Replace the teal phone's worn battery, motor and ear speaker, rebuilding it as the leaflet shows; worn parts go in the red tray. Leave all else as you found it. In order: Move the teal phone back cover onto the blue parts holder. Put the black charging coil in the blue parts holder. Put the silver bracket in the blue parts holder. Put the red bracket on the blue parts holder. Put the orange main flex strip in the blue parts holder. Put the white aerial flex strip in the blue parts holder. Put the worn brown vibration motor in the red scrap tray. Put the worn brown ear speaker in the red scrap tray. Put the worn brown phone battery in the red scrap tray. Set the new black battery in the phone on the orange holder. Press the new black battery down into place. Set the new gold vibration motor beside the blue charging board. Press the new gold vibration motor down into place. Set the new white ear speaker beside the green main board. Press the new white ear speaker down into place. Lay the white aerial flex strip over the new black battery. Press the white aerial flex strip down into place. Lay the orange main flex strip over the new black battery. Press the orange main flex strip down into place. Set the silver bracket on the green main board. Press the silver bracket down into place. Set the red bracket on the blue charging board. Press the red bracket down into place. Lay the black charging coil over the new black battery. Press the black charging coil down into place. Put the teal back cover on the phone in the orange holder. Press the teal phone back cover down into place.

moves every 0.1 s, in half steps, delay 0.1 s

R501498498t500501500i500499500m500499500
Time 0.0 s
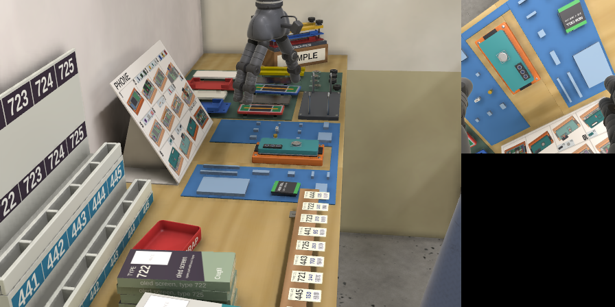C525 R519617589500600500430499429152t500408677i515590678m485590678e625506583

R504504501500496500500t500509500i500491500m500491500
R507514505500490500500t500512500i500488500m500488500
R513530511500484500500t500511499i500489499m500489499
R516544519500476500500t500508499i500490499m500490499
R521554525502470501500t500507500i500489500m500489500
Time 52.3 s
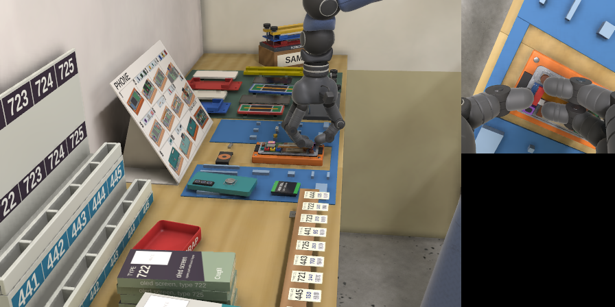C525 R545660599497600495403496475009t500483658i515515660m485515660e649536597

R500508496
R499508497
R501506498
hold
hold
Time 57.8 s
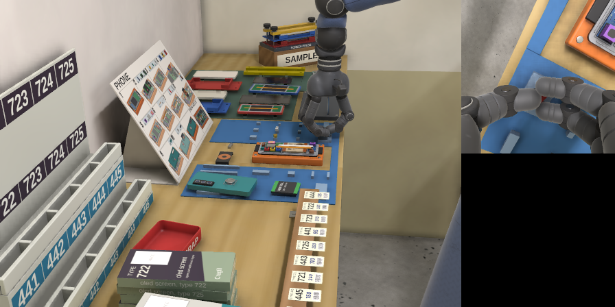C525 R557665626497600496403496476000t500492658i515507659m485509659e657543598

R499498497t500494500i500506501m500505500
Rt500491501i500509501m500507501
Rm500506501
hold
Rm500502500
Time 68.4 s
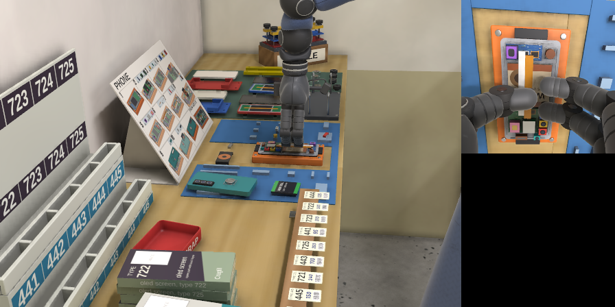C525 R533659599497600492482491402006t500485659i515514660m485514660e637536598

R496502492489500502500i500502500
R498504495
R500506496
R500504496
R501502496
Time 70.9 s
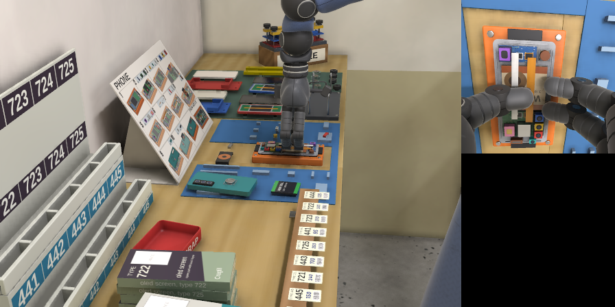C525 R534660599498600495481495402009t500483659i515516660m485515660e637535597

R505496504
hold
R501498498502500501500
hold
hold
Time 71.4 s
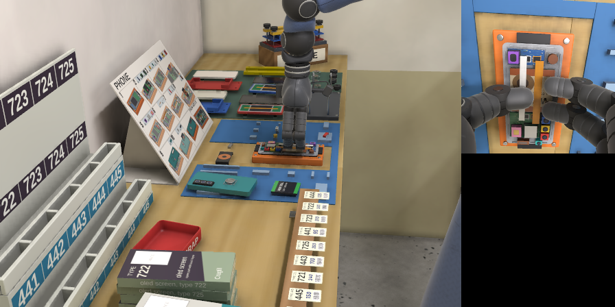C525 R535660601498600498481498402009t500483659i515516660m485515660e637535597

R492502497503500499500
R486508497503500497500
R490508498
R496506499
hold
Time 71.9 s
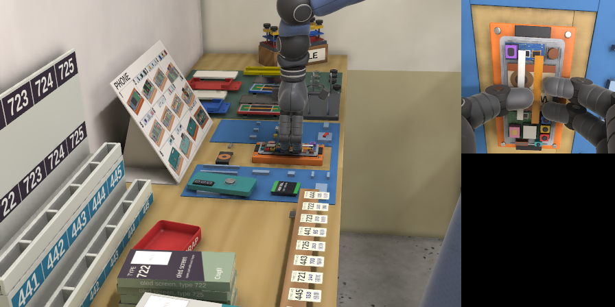C525 R533662601500600500481500402009t500484658i515516660m485515660e634535597

Rt500499500
Rt500503500i500496500m500495500
Rt500504501i500495500
Rt500504501i500495500m500495500
Rt500504501i500495500m500495500
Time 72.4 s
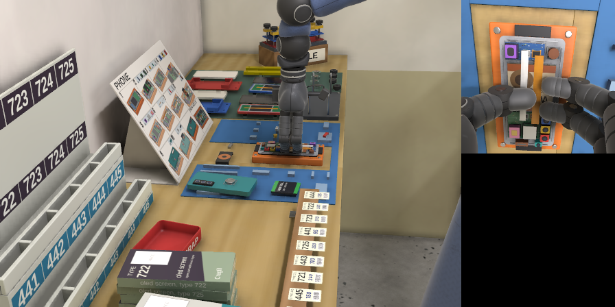C525 R533662601500600500481500402001t500488658i515511660m485511660e633535597

Rt500503501i500495500m500496500
Rt500500501i500499500m500499500
Rt500500499i500498499m500498499
Rt500502498i500497498m500496498
Rt500503498i500496498
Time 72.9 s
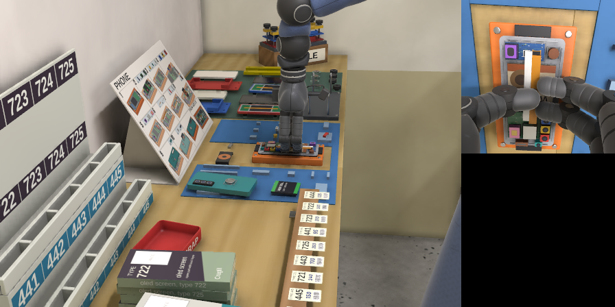C525 R533662601500600500481500402000t500491657i515507660m485507660e633535597

hold
hold
Rm500498499
hold
R501492498
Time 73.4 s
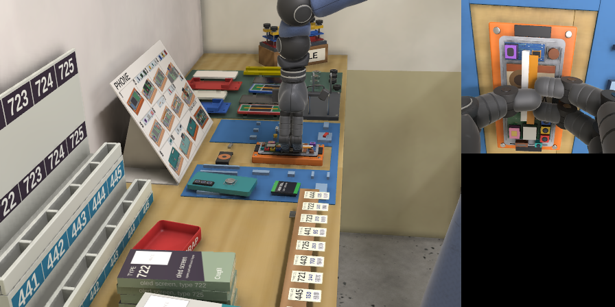C525 R533662601500600500481500402000t500492657i515505659m485505659e634535597

R501486498t500502499
R501484498
R499486497
R499486497
R499486497
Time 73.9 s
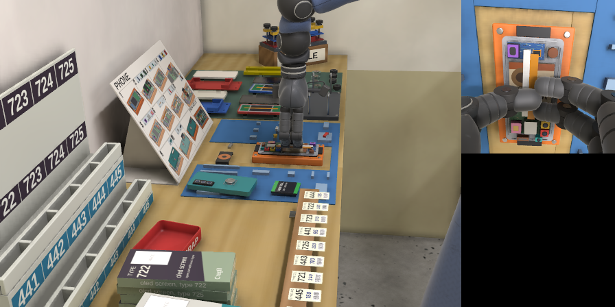C525 R533659601500600500481500402000t500492657i515505659m485505659e634534597

Rt500501500i500499500m500499500
Rt500500501i500500501m500500501
Rm500500501
Rm500499500
Rm500499499
Rt500502499i500498499
Rt500501500i500499499m500500499
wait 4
R502500494496502500500
R505502493489500502500t500498500i500502500m500501500
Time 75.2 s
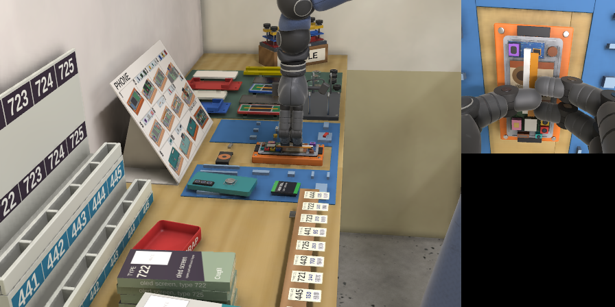C525 R533659600500600498481498402000t500492658i515506660m485506660e635534597

R507504494483500505500t500493500i500507500m500507500e517516506
R505504493483500505500t500489500i500510500m500511500e515516506
R502504494489500502500i500511500m500511500
R501504496t500494501
R500502496
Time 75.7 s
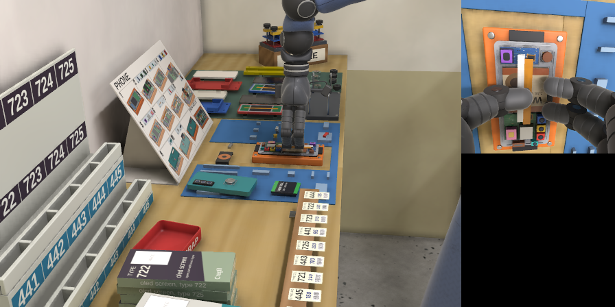C525 R534661599497599487481487403014t500481658i515517660m485518660e638537598

R500502496
hold
hold
R500500500500504500500
R499498502500510500500
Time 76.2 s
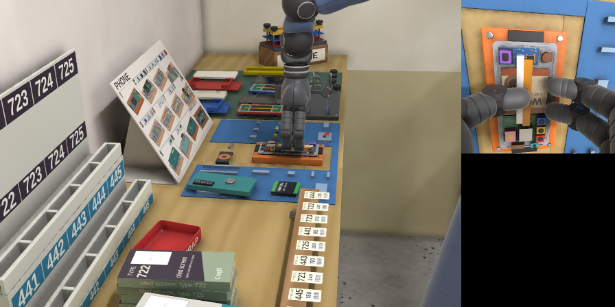C525 R534661599497599487480487403016t500480658i515519660m485519660e638538598

R499498504500514500500
R499498504500514500500
R499498504500512500500
R499498504500512500500
R499498504500514500500
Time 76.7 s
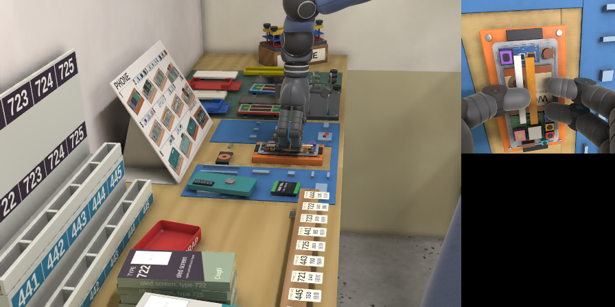C525 R533661601496599487468487406016t500480658i515519660m485519660e639539599

R499498504500514500500
R499498504500512500500
R499498504500510500500
Rt500498501
hold
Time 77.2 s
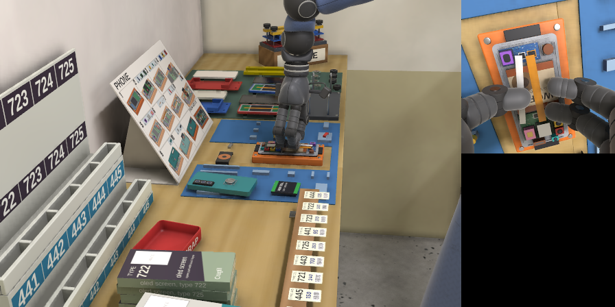C525 R533661602495599488459486410015t500481658i515519660m485519660e640540599

R501496498
R501492498
R499490497
R499490497
Rt500501499
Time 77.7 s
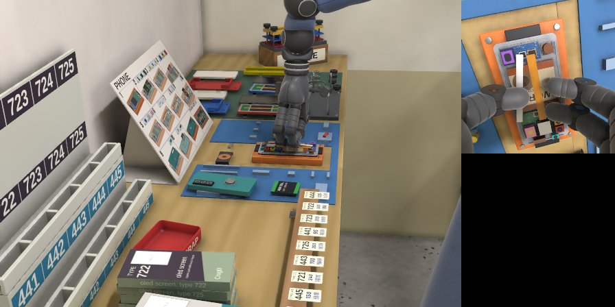C525 R533660603494599488459486410017t500479659i515519660m485519660e640540599

hold
hold
R500496494500496500500
R500496489500488500500t500502499i500498499m500498499
R498496482500480500500t500500501i500500501m500500501e490492498
R497498480500476500500t500502500i500499500m500499500e486490497
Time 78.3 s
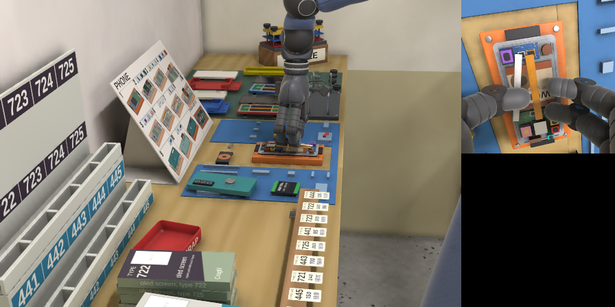C525 R533660601495599487467486407015t500481658i515518659m485518659e639539599

R498498482500476500500t500503499i500497499m500497499
R501500485500480500500t500501500i500499500m500499500
R500500489500488500500t500501500i500498500m500498500
R500502494t500499501i500500501m500500501
R500504496t500502499i500498499m500499499
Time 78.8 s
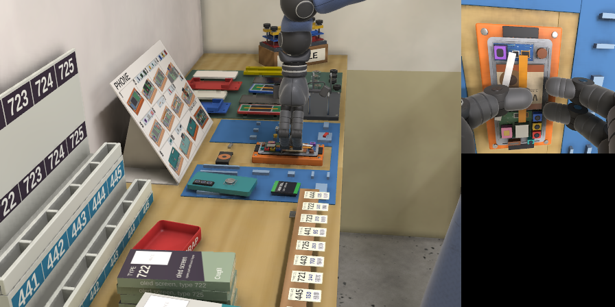C525 R533661598497599486481486403011t500482658i515516660m485516660e637538598

R499504497t500501500i500499500m500499500
Rt500502499i500498499m500498499
Rt500500501i500500501m500500501
R500498494m500500501
R499498491
R499498491t500499501
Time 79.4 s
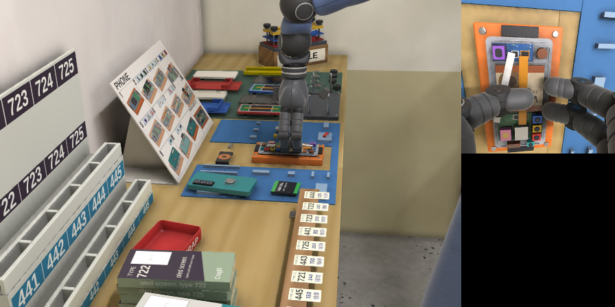C525 R533662597497599486481486403009t500484658i515516660m485516660e637538598

R499498491
R499498491t500499502
R499498491t500498502
hold
R500498496500498500500
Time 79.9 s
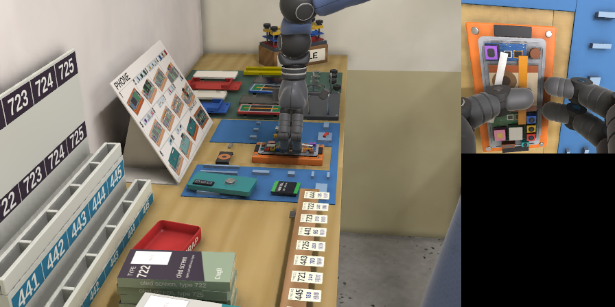C525 R532661596497599487481486403010t500483659i515516660m485516660e636538598

R501496496
R501492498
R500490500502500501500
R501490503504500500500
R503494510511500498500t500501499
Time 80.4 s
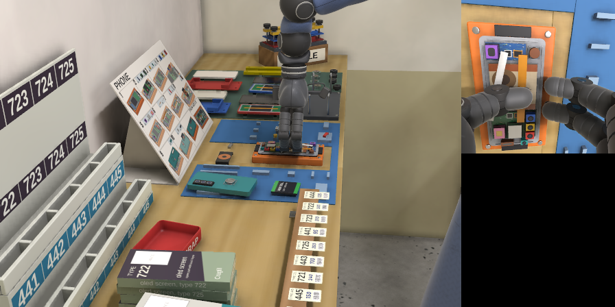C525 R533660596497599487482487403011t500482660i515516660m485516660e637537598

R503496514516500497500
R501494513514500497500
R502494511511500498500
hold
hold
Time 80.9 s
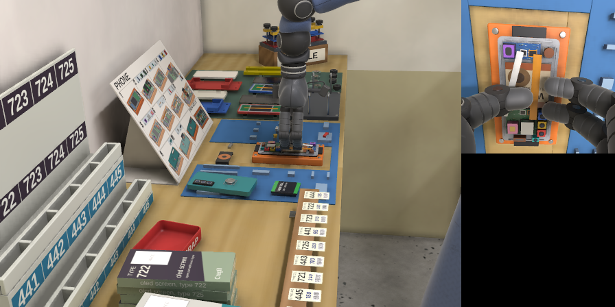C525 R533660600499600498481498402010t500483659i515516660m485516660e635535597

hold
R499504497500504500500
R498508499500506500500
R500508500
R501504498
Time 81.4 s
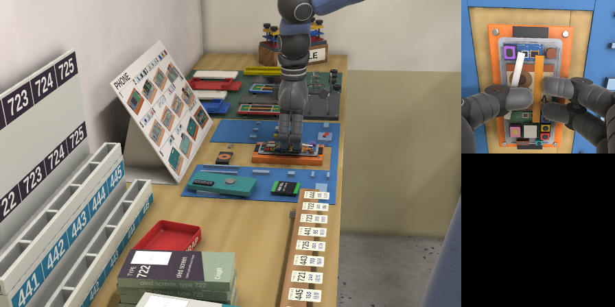C525 R533662601499600498479498402010t500483659i515516660m485516660e634536598

hold
hold
R499500497t500504500i500495500m500496500
Rt500505500m500495500e496498500
Ri500495500m500495500
Rt500504500i500495500m500495500
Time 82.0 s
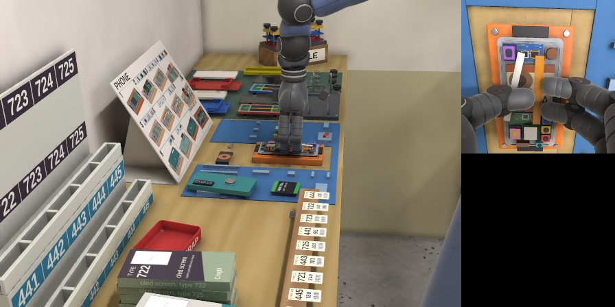C525 R533662600499600498479498402003t500487658i515512660m485512660e634535598

Rt500500499i500499499m500499499
Rt500502498i500498498m500498498
Rt500503497i500497497m500497497
Ri500497498m500497498
Rt500504498
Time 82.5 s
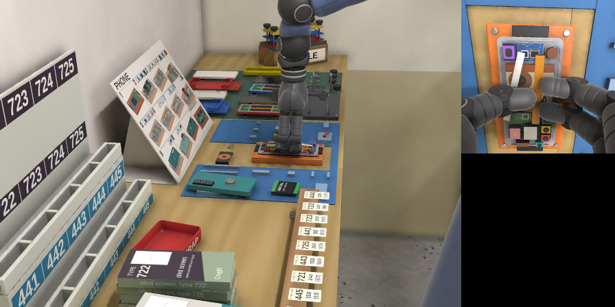C525 R533662601499600498479498402002t500486658i515511660m485511660e634535598

hold
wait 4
R501492496
R501488496
R501486498
R501484498
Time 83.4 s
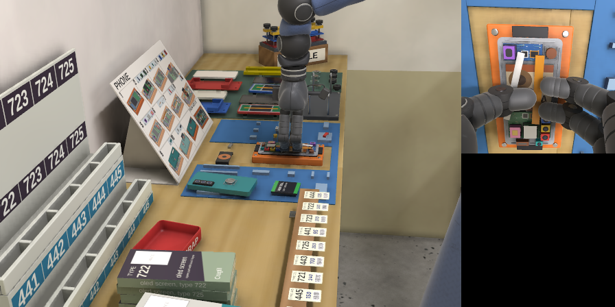C525 R533661600499600498479498402002t500486658i515511660m485511660e634535597

R501484498
R499486497
hold
hold
hold
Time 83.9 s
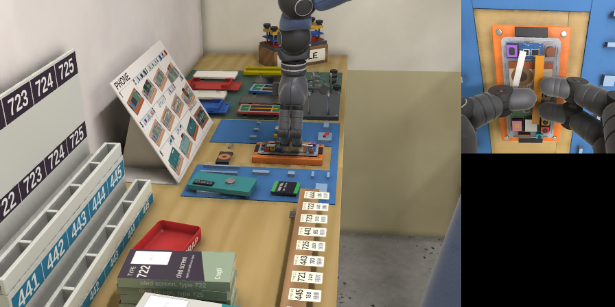C525 R533659601499600498479498402002t500486658i515511660m485511660e635534597

R492488504
R482480513
R464484529
R444494547502498501500e439502497
R432498558e424502493
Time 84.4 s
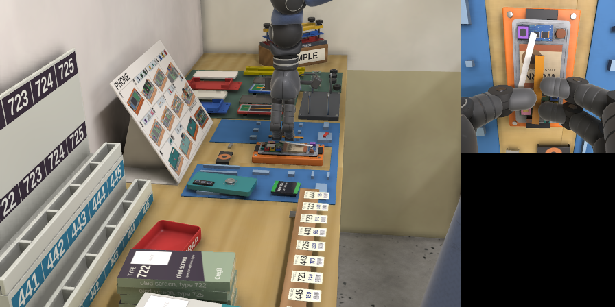C525 R525656608499600498480498402002t500486658i515511660m485511660e627533596

R426496562503498499500
R426496562
R425496564502498501500
R425496564e410516484
R426502562504498501500
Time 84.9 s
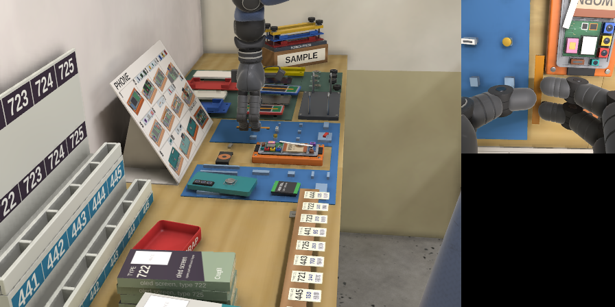C525 R505656626500600498481498402002t500486658i515511660m485511660e603535593

R441520549504498501500
R460538532
R481540516e471548504
R495532502e491550512
R503516499
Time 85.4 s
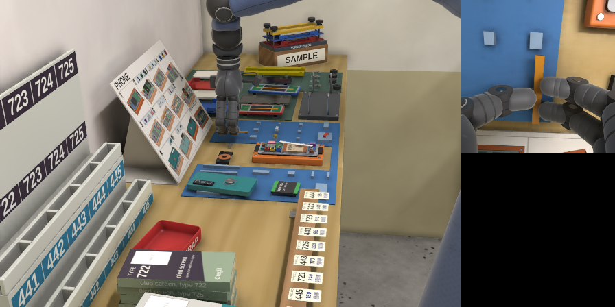C525 R495665635500600499482499402002t500486658i515511660m485511660e591545592

hold
hold
hold
hold
R503502499
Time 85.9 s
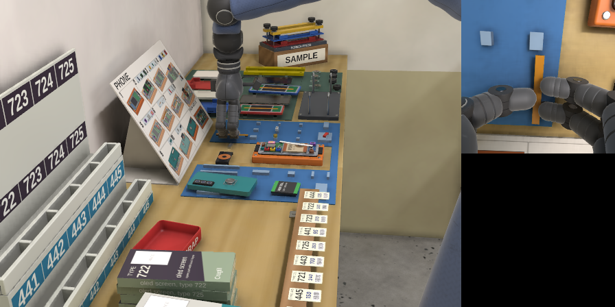C525 R495666635500600500482500402002t500486658i515511660m485511660e591546592

R503504497500498500500
R503504497
R503504497
R503504497
R501502498t500503498i500498499m500498499
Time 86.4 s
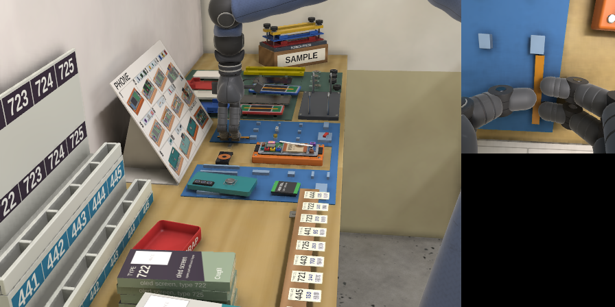C525 R496668635500600500483500401002t500486658i515511660m485511660e592547593

R501500498t500501500i500499500m500499500
Rt500499500i500501500m500501500
R503496497
R505496498
R505496498
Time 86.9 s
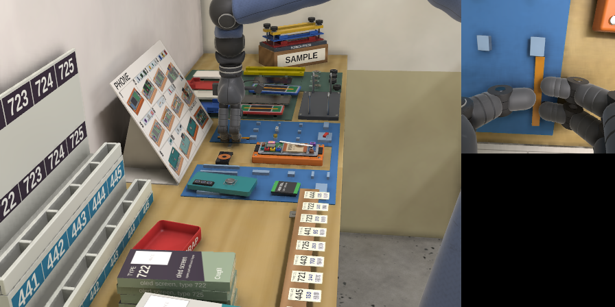C525 R497668635500600500483500401004t500486658i515512660m485512660e592547593

R506496496
R506496496t500501500
R506498496
hold
R501496496t500496500i500504500m500504500
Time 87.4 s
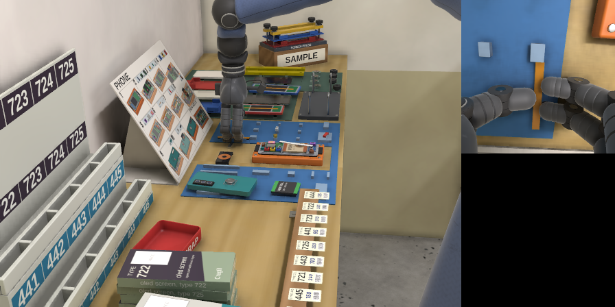C525 R498668635500600500483500401003t500486658i515512660m485512660e594547593

hold
hold
hold
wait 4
R501482498
R503462497
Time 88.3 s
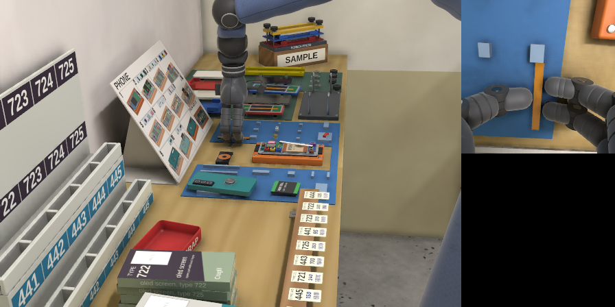C525 R498668635500600500483500401011t500482658i515516660m485516660e594546593

R512444490502502501500
R527438478500504500500t500501500
R551456461500510500500t500503499i500499499m500499499
R571482447500514500500t500502500i500498500m500498500e579488517
R582496441498514499500t500502500i500499500m500499500e586494517
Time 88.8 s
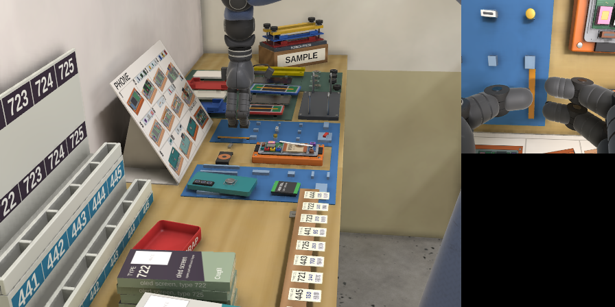C525 R506656628499600501477500403009t500484658i515516660m485516660e610539595

R582498439498516499500t500503499i500498499m500498499e584502516
R582498439499516497500t500504499i500497499m500497499e582506514
R580498440499514497500t500499500i500499500m500499500e579506510
R571500445498514499500t500498501i500500501m500500501e570508507
R562504455498512499500
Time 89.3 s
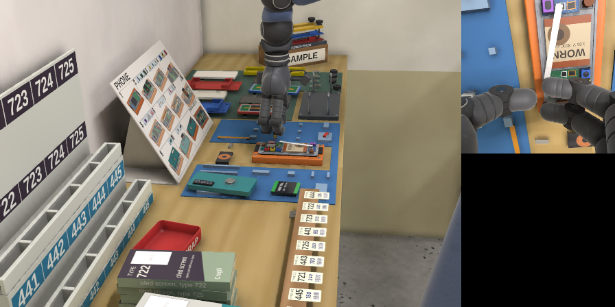C525 R528656612499600501464501407004t500486658i515513659m485513659e633538598

R538512472
R516518485499502497500
R505514493499502497500
hold
hold
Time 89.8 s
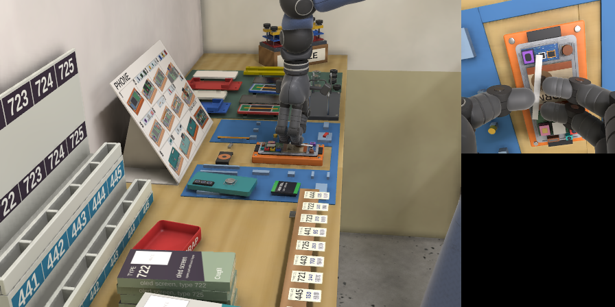C525 R535660607500600500460500409006t500485658i515514660m485514660e638541599

R501496498
R501498498
R499504497
R499510497
R499508497
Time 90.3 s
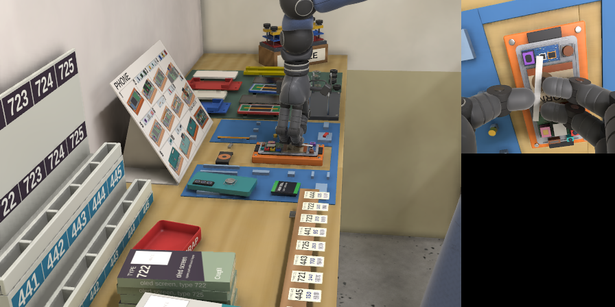C525 R535661607500600500460500409006t500485658i515514660m485514660e638541599

R501504498499500502500
hold
hold
Rt500504500i500496500m500496500
Rt500505500i500495500m500495500
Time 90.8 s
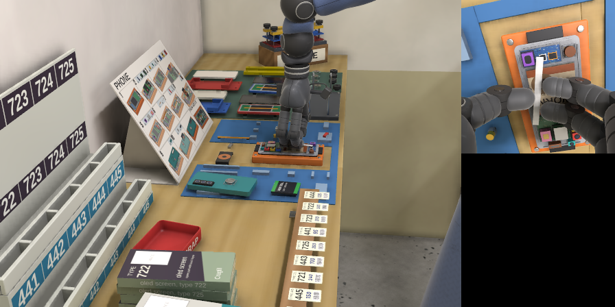C525 R536662607499600500459499409006t500485658i515514660m485514660e638542600

hold
Rt500501500i500499500m500499500
Rt500501499i500499499m500499499
Rt500503498i500497498m500497498
Rt500503497
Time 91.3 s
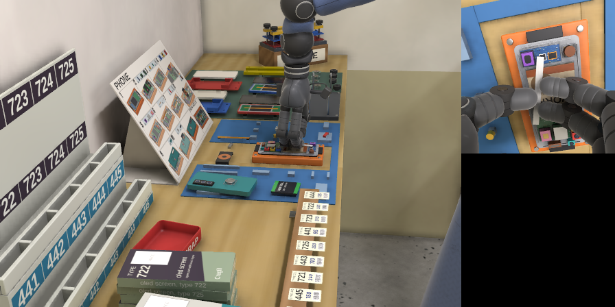C525 R535662607499600500460499409001t500488659i515511660m485511660e638542600

Rt500504497i500496498m500496498
hold
Rt500504498
hold
hold
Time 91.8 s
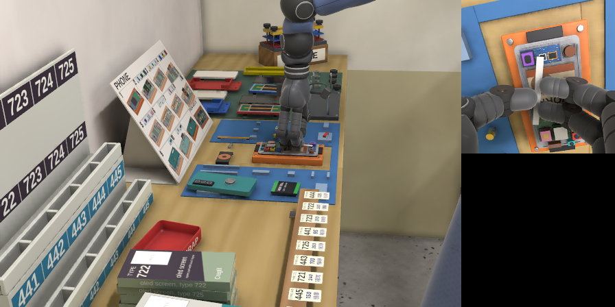C525 R535662607499600500460499409001t500488658i515511660m485511660e638542600

R499492497
R499488497
R499486497
R501486496
R501484496
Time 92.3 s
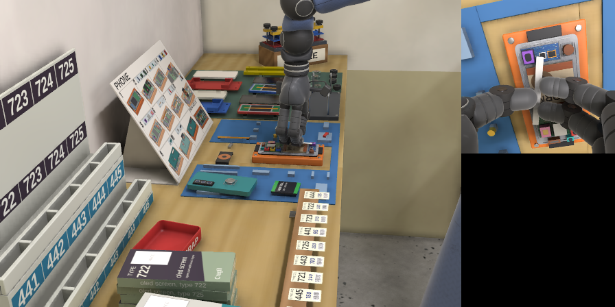C525 R535660607499600500460499409001t500487659i515511660m485511660e639541599

R501486498
hold
hold
R500496496
hold
hold
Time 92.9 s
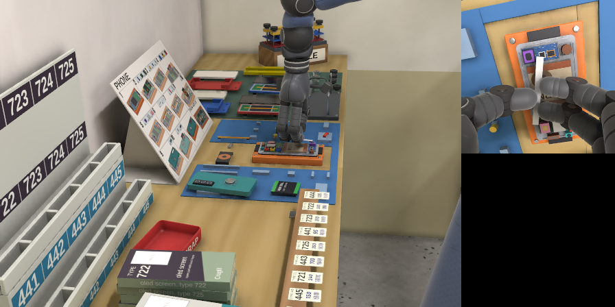C525 R535658607499600500460499409001t500487659i515511660m485511660e639541599

R501496498
R497492503
R488484510
R473482526500496500500e467490496
R453490547501490498500e444492496
R438496562501488498500e425498496
